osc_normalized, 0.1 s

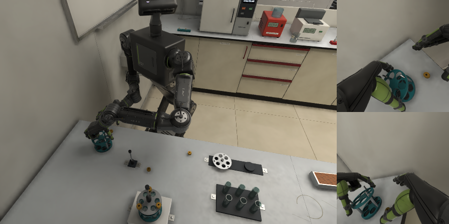R 414 -6 56, 79 48 -37, 56 -81 16, 96, tips 15 -12 123, 21 106 124, 4 106 125, -13 107 122, -28 104 102. L 510 80 72, 1 1 -100, -59 80 0, 96, tips 15 11 123, 24 -103 125, 6 -104 125, -10 -41 62, -21 -39 56. Base. Camera 726 740 824, -54 -49 -69, -68 73 1

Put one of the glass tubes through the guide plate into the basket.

[0.000, 0.000, 0.000, 0.000, 0.000, 0.000, -1.00, 0.000, 0.000, 0.000, 0.000, 0.000, 0.000, 0.000, 0.000, 0.000, 0.000, 0.000, 0.000, 0.000, 0.000, 0.000, -0.001, 0.000, 0.010, 0.000, 0.000, 0.000, -1.00, 0.000, 0.000, 0.000, 0.000, 0.000, 0.000, 0.000, 0.000, 0.000, 0.001, -0.001, 0.006, 0.003, 0.005, 0.007, 0.000, 0.000, 0.000]
